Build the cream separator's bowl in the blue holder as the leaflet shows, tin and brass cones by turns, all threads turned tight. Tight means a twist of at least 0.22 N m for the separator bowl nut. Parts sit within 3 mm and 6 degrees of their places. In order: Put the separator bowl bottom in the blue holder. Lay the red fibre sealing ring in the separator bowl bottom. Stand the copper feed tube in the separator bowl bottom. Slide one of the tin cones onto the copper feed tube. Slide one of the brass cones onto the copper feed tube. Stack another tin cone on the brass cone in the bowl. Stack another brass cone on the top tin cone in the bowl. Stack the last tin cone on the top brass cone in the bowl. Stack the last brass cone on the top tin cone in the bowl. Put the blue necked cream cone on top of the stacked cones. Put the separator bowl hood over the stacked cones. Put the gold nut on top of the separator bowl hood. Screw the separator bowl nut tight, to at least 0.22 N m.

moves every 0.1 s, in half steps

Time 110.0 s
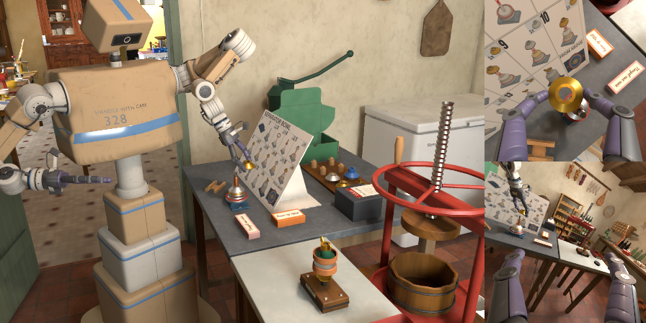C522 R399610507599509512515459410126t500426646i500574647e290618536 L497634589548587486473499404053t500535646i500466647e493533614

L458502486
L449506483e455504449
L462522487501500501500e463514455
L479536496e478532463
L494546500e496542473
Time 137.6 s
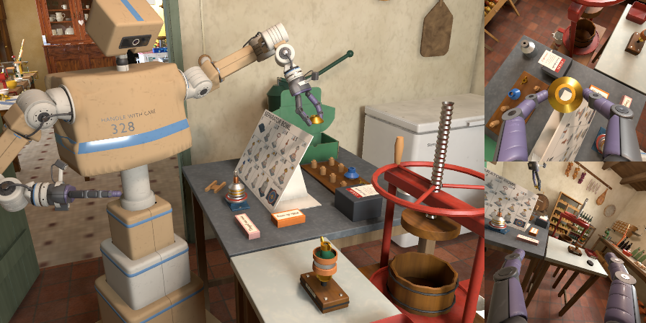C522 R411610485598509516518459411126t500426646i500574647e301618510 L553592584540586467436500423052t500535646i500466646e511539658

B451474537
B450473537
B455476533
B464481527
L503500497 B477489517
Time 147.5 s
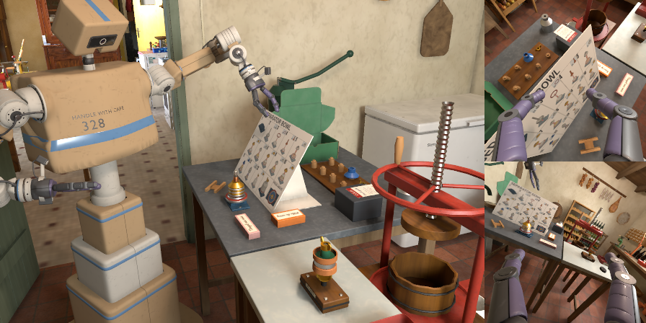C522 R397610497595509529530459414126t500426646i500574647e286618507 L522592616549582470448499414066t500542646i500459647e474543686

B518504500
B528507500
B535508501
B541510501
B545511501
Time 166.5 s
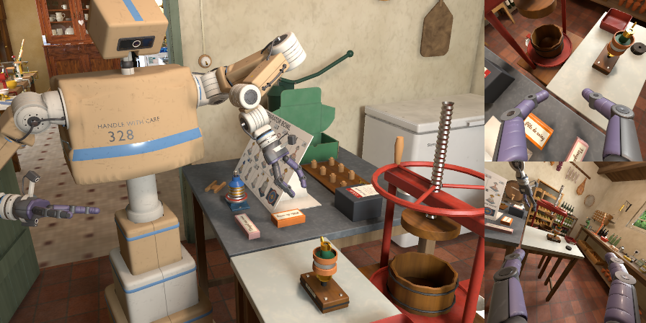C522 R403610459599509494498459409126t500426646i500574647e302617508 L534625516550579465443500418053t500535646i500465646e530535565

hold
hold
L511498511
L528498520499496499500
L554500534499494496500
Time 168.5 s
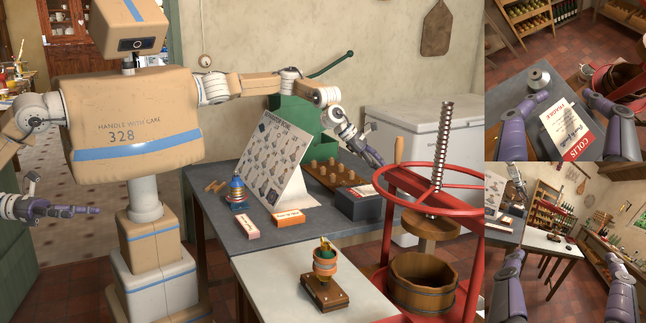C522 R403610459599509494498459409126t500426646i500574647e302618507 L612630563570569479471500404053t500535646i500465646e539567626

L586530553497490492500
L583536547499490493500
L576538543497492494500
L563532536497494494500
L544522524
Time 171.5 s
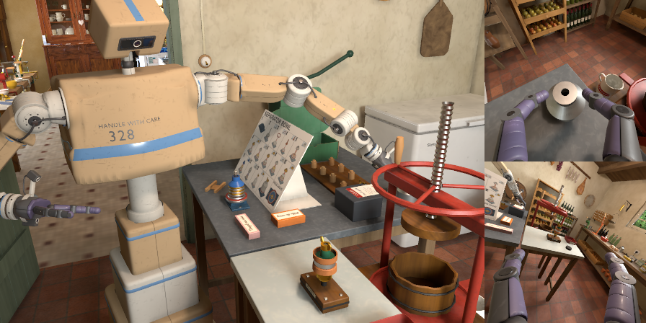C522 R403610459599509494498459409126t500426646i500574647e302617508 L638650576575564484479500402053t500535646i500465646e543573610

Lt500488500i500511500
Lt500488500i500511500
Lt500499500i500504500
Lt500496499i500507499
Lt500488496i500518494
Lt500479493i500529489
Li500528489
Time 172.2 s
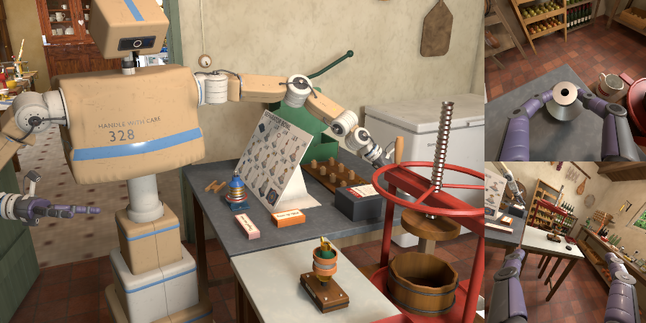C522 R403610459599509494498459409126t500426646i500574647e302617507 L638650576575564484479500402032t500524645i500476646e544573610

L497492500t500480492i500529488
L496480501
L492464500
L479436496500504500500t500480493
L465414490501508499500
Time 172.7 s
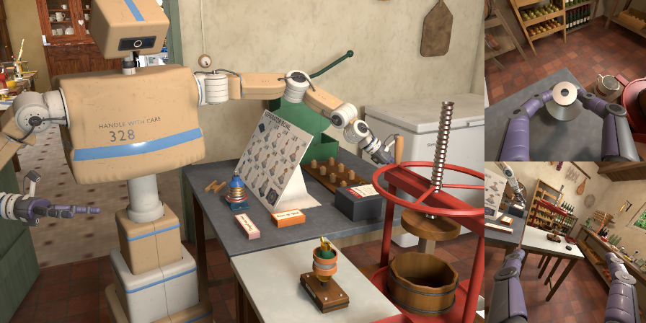C522 R403610459599509494498459409126t500426646i500574647e302617508 L635641575575564483478500403031t500524645i500476646e543570615

L448408479501510499500
L437412464499512499500
L428424450499514499500
L423438442500516500500
L420450436500516500500
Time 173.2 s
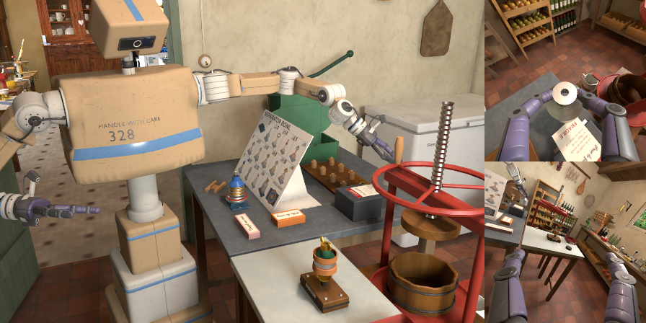C522 R403610459599509494498459409126t500426646i500574647e302617507 L620624566573564475468500405031t500524645i500476646e538568628

L417458430500516500500
L415468429500514500500
L413474426500514500500
L413478423499516501500
L413480423499516501500
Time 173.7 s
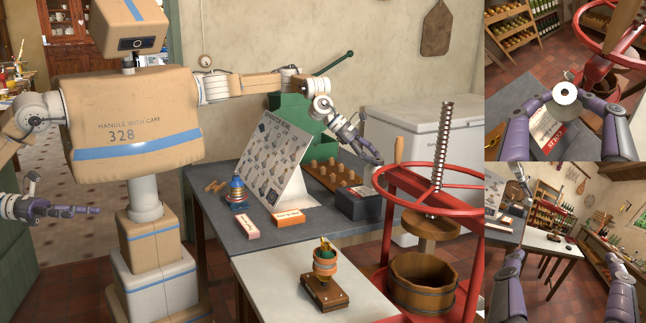C522 R403610459599509494498459409126t500426646i500574647e302617507 L597616545569563464454500411031t500524645i500476646e539566626

L416480426500514500500
L413478426500514500500e520474438
L414478430500512500500e520470429
L414474430500512500500e517464418
L413474429500512500500e513462408
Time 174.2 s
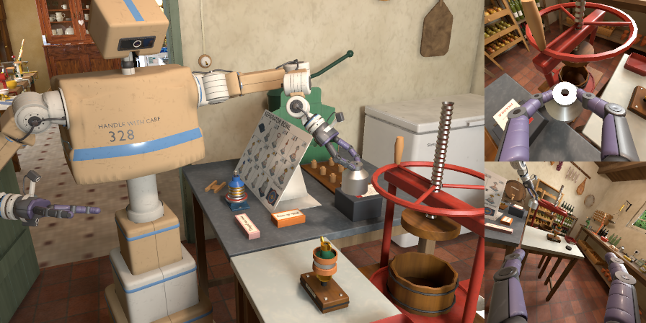C522 R403610459599509494498459409126t500426646i500574647e302618507 L574611527565563457444500417031t500523645i500476646e544560610

L413472429500512500500e503442401
L413474432500512500500e492430398
L414472436500510500500e476418394
L420472442501508501500e467418404
L432474452501506501500e461426421
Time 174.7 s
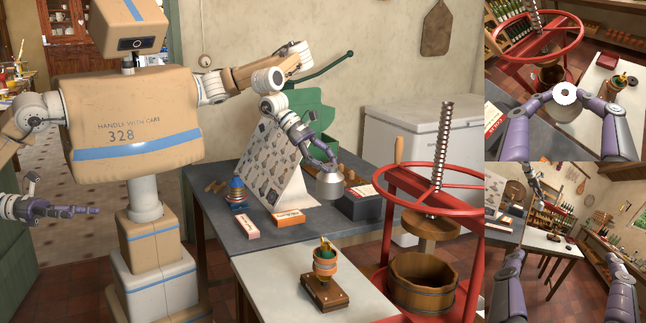C522 R403610459599509494498459409126t500426646i500574647e302617508 L553605509560563451437501423031t500523645i500476646e540542584

L452482466500506500500e466448446
L470488481e476468467
L484492493e486482483
L492494497e492488491
Le497496497
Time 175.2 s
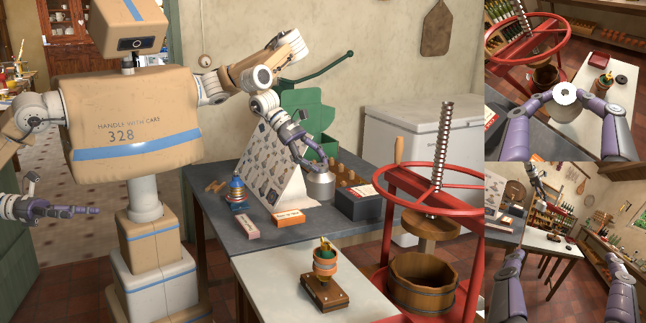C522 R403610459599509494498459409126t500426646i500574647e302617508 L547603505559563450435501424031t500523645i500476646e534533575

hold
hold
hold
hold
L500498503
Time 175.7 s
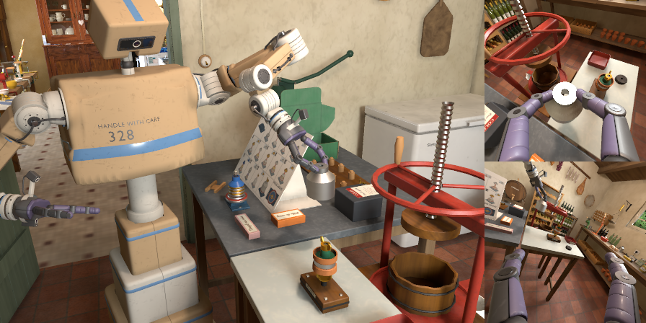C522 R403610459599509494498459409126t500426646i500574647e302617508 L547603505559563450435500424031t500523645i500476646e534533575

L501498504
hold
hold
hold
B497499502
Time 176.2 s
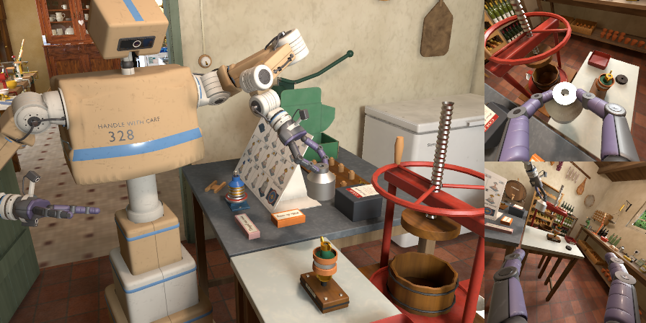C522 R403610459599509494498459409126t500426646i500574647e302617508 L547604505559563450435500424031t500523645i500476646e534533576

B490496508
B478492517
B466488526
B456483534
B448480540
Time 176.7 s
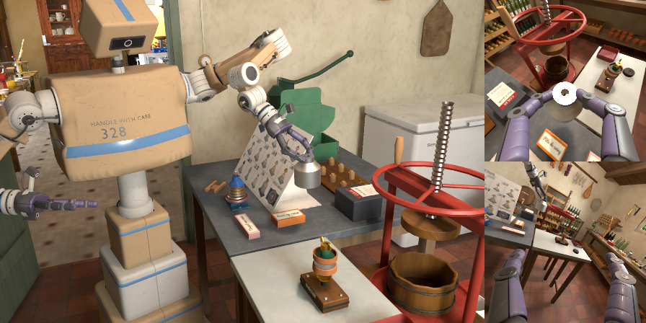C522 R399610470600509503506459409126t500426646i500574647e295617510 L539603528563563455442500419031t500523645i500476646e522533594

B443478545
B438476549
B437475550
B438475548
B444478543
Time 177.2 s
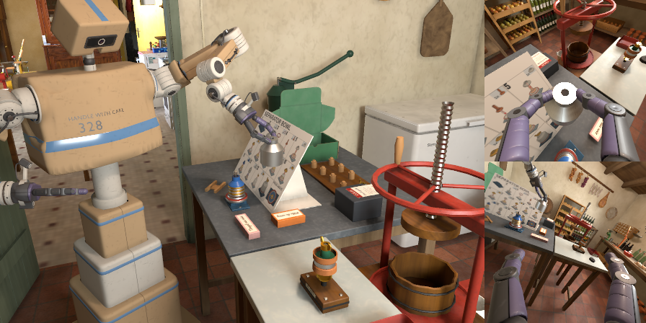C522 R388610490598509520521459411126t500426646i500574647e280617510 L516603571570563466457500410031t500523645i500476646e489533632

B448480540
B457483534
B468487525
B480492516
B491497507
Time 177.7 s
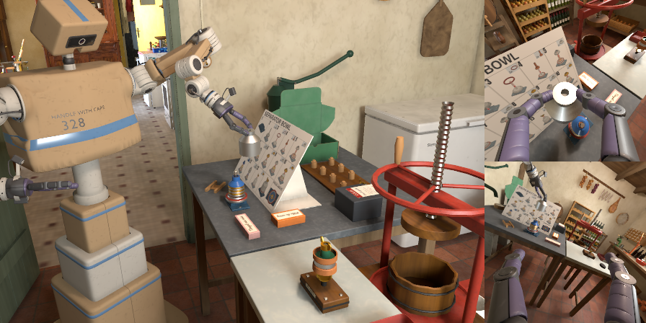C522 R380610499595508529530459414126t500426646i500574647e269618509 L499603592573563473465500406031t500523645i500476646e464533653

hold
hold
hold
hold
hold
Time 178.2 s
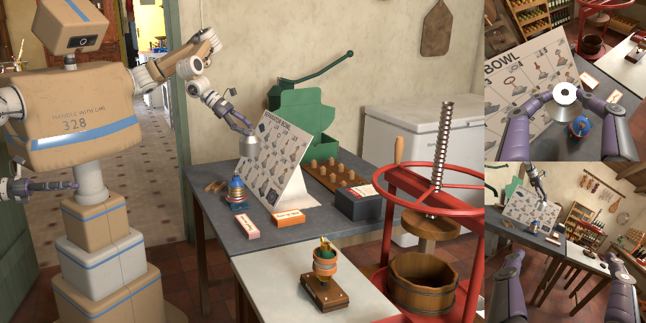C522 R380610499595509529530459414126t500426646i500574647e269617510 L500603592573563473465500406031t500523645i500476646e463533654

hold
hold
L499508499497502500500
L499522496494506500500
L500540492493512501500
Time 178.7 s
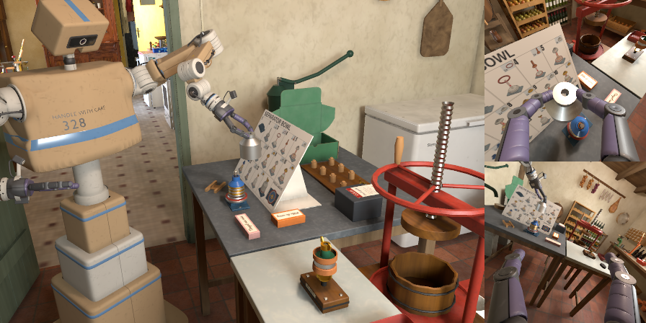C522 R380610499595509529530459414126t500426646i500574647e269617510 L500607591572562470463498407031t500523645i500476646e464535655

L500548489492514503500
L500540492492512503500
L501524496493508501500
L499508499e507530521
L497502500497502500500
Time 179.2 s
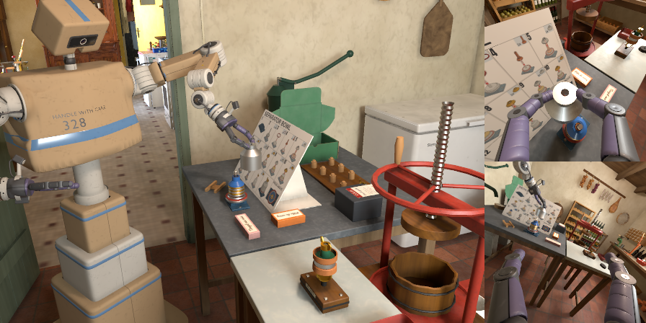C522 R381610499595509529530459414126t500426646i500574647e269617510 L501615589569562462456493410031t500523645i500476646e468546662

hold
L499498501
hold
hold
hold
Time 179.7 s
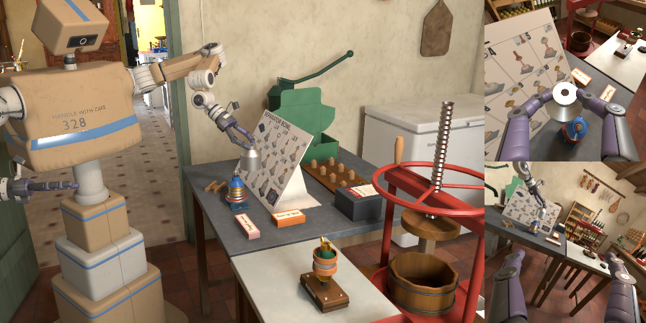C522 R381610499595509529530459414126t500426646i500574647e269617510 L501615589569561461456492411031t500523645i500476646e468547663

L482496498
L465496493
L445498487
L434500484e491462402
L445510487500500497500e486464404
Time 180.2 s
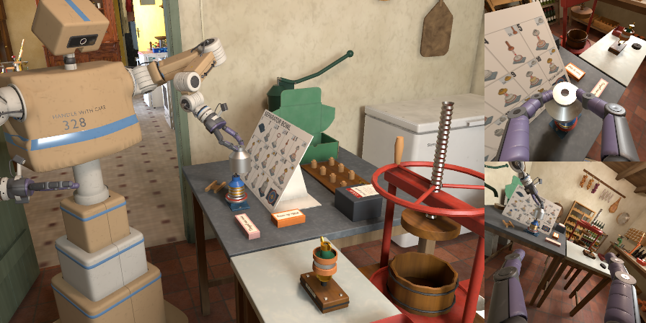C522 R381610499595509529530459414126t500426646i500574647e269617510 L489616586569561460456492411031t500523645i500476646e467542650

L465522493e489486424
L483550500e502524448
L494570503e511552463
L500572503e514560477
L497564503e514564494
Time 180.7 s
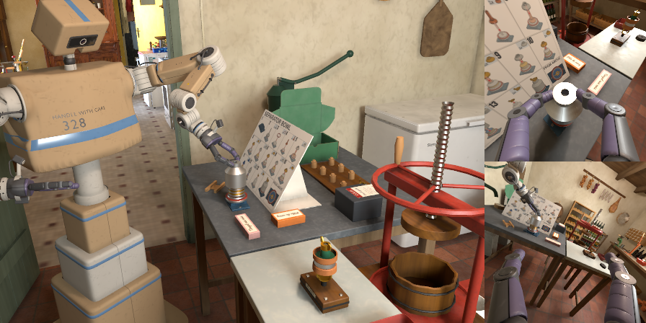C522 R381610499595509529530459414126t500426646i500574647e269617510 L487630585569561461456493411031t500523645i500476646e468549636

L496542504
L496526504
L497518503
L497518503
L497516503
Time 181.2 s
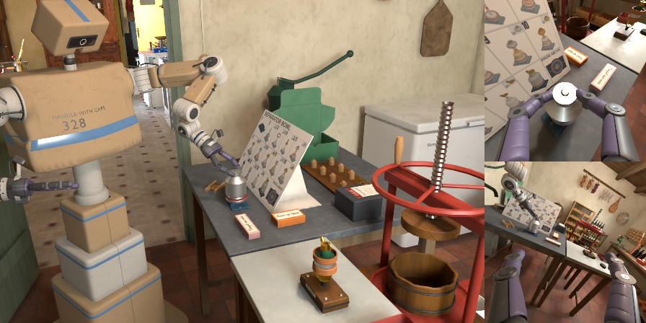C522 R380610499595509529530459414126t500426646i500574647e269618510 L487639585569561461456493411031t500523645i500476646e469557637

L497512503e504520513
L497506503
hold
hold
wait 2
L499498501t500490497i500515496
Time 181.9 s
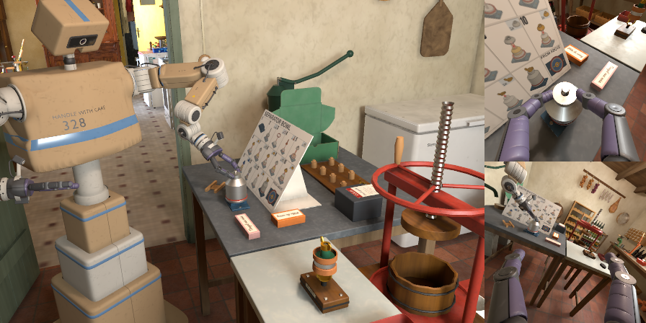C522 R380610499595509529530459414126t500426646i500574647e269617510 L487641585569561461456493411031t500523645i500476646e470560638

Lt500499500i500501500
Lt500502500i500498500
Lt500504500i500496500
Lt500504500
Li500497500
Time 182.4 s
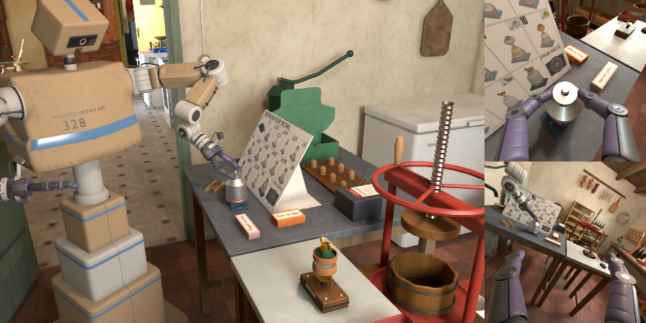C522 R380610499595509529530459414126t500426646i500574647e269617510 L487641585569561461456493411041t500528646i500471646e470560639

Lt500503500
hold
L497490503t500510500i500492500
L500476506501502501500i500492500
L504454516501504504500e505476562
L513430530504508507500e501470617
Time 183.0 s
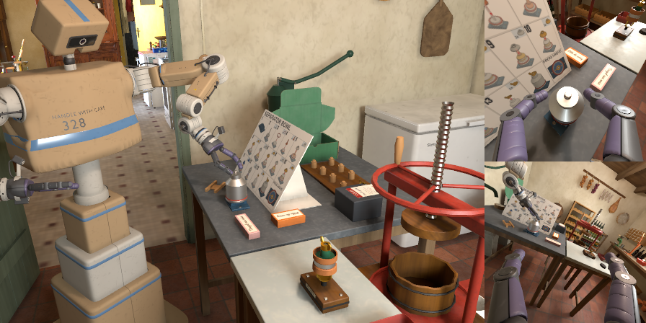C522 R380610499595509529530459414126t500426646i500574647e269617510 L488635587567563460454493411058t500538646i500463646e470557644

L521414544506512509500
L527406552504514510500
L529406555504512510500
L535408555504510510500
L539410557506504509500
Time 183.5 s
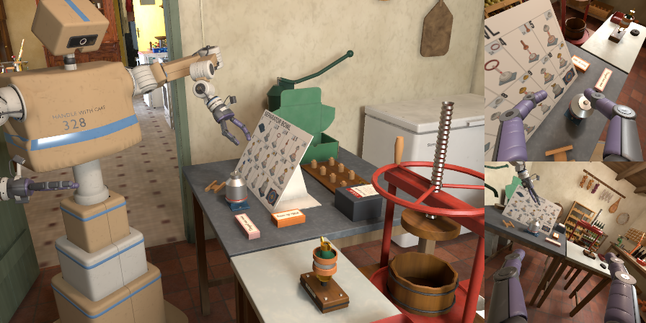C522 R380610499595509529530459414126t500426646i500574647e269617510 L496611601557570457446492416059t500538646i500463646e463551681

L542412557506498509500e467484552
L541416553506492509500e477478531
L538426547504490507500e486478511
L530442536504490504500
L521460524503492503500
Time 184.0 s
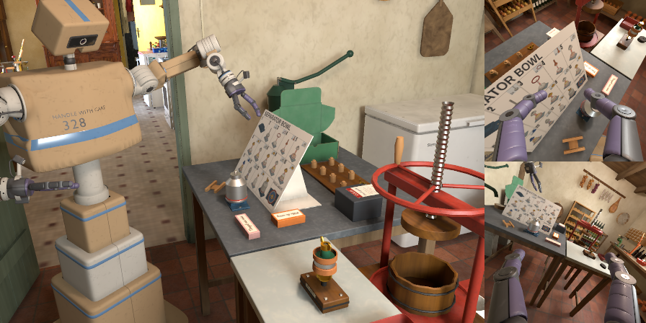C522 R381610499595509529530459414126t500426646i500574647e269618509 L505593613555575463451492413059t500538646i500463646e458547690

L511476514
L504488507503496500500
L500494503
hold
hold
hold
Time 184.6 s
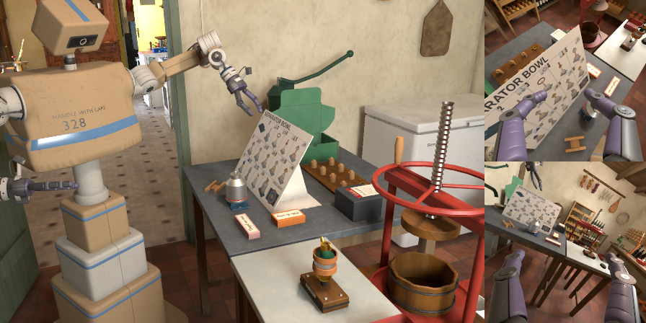C522 R381610499595509529530459414126t500426646i500574647e269618510 L507591614556575465453493412059t500538646i500463646e458546689

B504501498
L499496501 B511504496
B519506492
B526508489
B534511486
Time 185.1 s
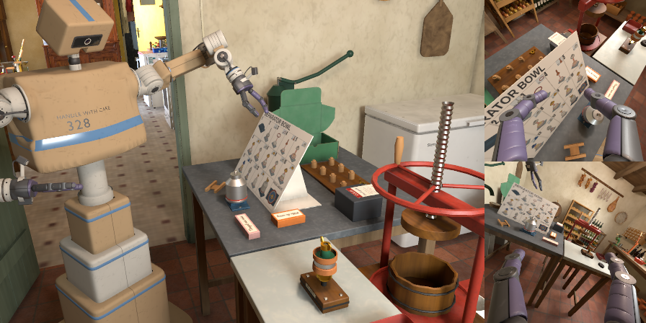C522 R385610496596509527528459413126t500426646i500574647e274618508 L514591608555575464452493413059t500538646i500463646e466546683

B539513485
B543513483
B546514481
B549515480
B550516480
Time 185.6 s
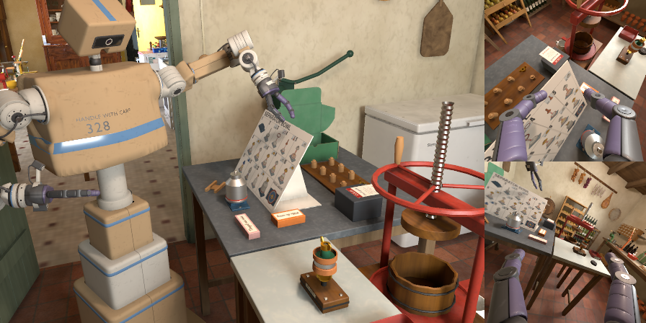C522 R400610484597509521522459412126t500426646i500574647e291618504 L536591587552575460446493416059t500538646i500463646e494546666

B549515481
B546514481
B543513482
B537512485
B532510488
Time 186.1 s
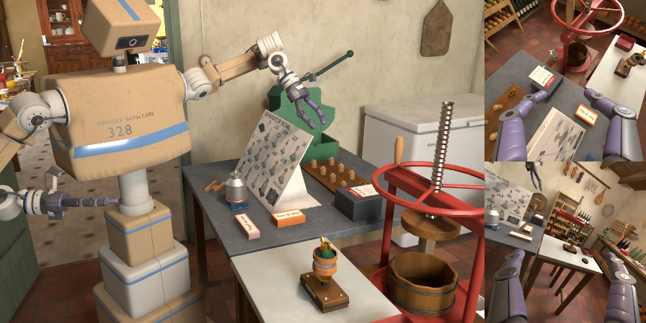C522 R415610471599509514517459410126t500426646i500574647e306617498 L557591566550575457441493420059t500538646i500463646e520546647

B524508490
B516505493
B508503496
hold
hold
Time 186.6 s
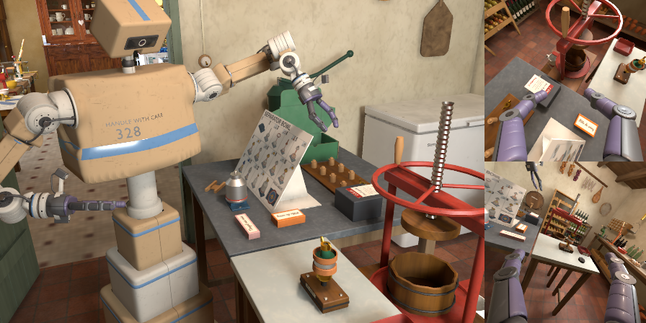C522 R420610467599509512515459410126t500426646i500574647e311617497 L564591558549575456439493421059t500538646i500463646e528546641

hold
hold
hold
hold
hold
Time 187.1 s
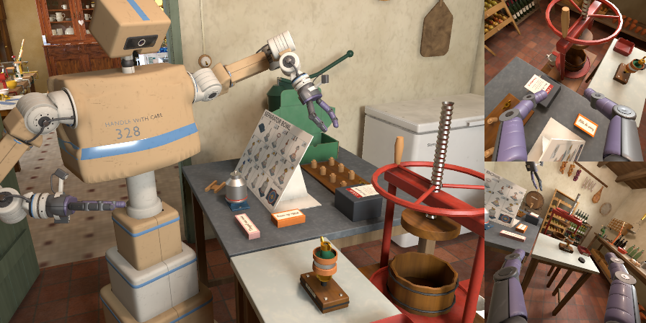C522 R420610467599509512515459410126t500426646i500574647e312618496 L564591558549575456439493421059t500538646i500463646e528546641

L503506508500496500500
L511518517500490500500
L524538533501482501500
L537552545503476503500
L544564555503472503500
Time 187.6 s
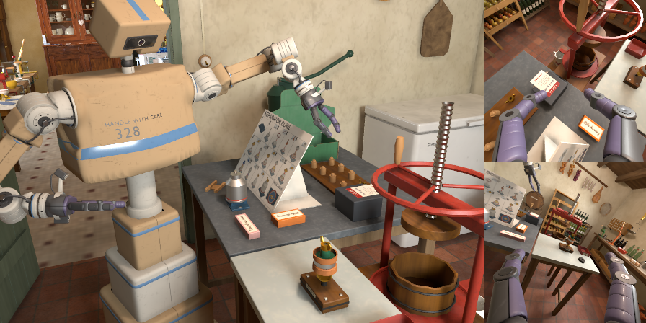C522 R420610467599509512515459410126t500426646i500574647e312617496 L569599564552576462448493415059t500538646i500463646e528549642

L546570558503468503500
L546570558503468503500
L546572558503466503500
L546568558504468501500
L548570560504468501500
